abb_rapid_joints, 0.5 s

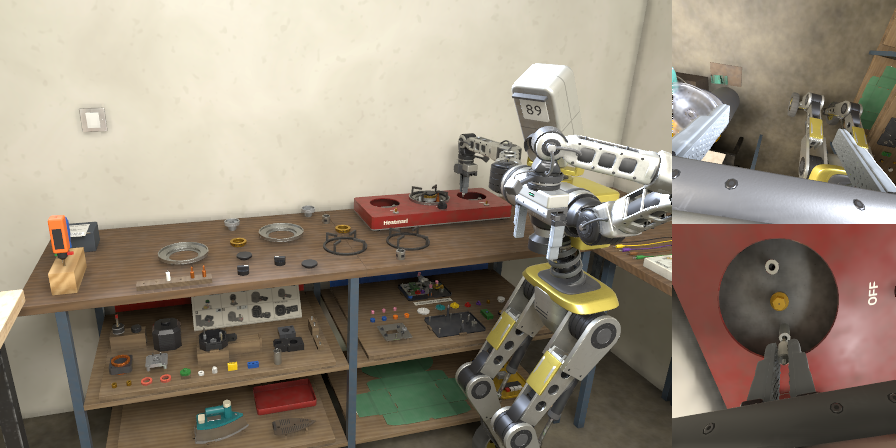R joints 91 127 -91 44 -90 89 93, -103 -760 95, -1 0 -100, -7 100 0, 10. L joints 1 124 25 106 131 -101 28, 321 346 344, 0 0 -100, 0 -100 0, 110. Torso joints 377. Base. Camera 1004 1280 789, -24 -90 -35, -97 26 1
T_ROB_R: MoveAbsJ [90.8,127.2,-91.2,43.7,-90.2,89.2,92.6], vmax, fine, tool0;
T_ROB_R: g_MoveTo 10.4;
T_ROB_L: MoveAbsJ [0.5,124.0,25.4,106.1,130.6,-101.2,28.1], vmax, fine, tool0;
T_ROB_L: g_MoveTo 110.0;
Set_torso [376.8];
Set_base [0.0,0.0,0.0];

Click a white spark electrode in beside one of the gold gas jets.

T_ROB_R: MoveAbsJ [93.0,127.2,-93.7,43.5,-90.1,87.9,92.5], vmax, fine, tool0;
T_ROB_R: g_MoveTo 0.4;
Set_base [0.1,0.0,0.0];
